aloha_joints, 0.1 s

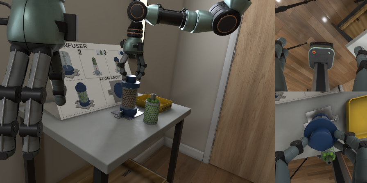R joints 9 30 83 30 -93 141, 460 -434 160, 0 0 -100, -81 -59 0, 49, tips 0 -34 145, 12 32 146, -12 33 146. L joints 57 -19 17 -11 -75 109, 622 30 188, 0 0 -100, 0 -100 0, 126, tips 0 75 145, 12 -74 147, -12 -74 147. Torso joints 925. Base. Camera 534 277 297, -14 -95 -27, -99 12 9
[0.988, -0.333, 0.295, -0.188, -1.313, 1.901, 1.00, 0.000, 0.075, 0.145, 0.012, -0.074, 0.147, -0.012, -0.074, 0.147, 0.156, 0.526, 1.454, 0.518, -1.626, 2.457, 0.39, 0.000, -0.034, 0.145, 0.012, 0.032, 0.146, -0.012, 0.033, 0.146, 0.925, 0.000, 0.000, 0.000]

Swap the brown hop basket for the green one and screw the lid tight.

[0.989, -0.333, 0.293, -0.188, -1.312, 1.902, 1.00, 0.000, 0.075, 0.145, 0.012, -0.074, 0.147, -0.012, -0.074, 0.147, 0.158, 0.526, 1.449, 0.520, -1.625, 2.891, 0.18, 0.000, -0.026, 0.145, 0.012, 0.025, 0.146, -0.012, 0.025, 0.146, 0.925, 0.000, 0.000, 0.000]
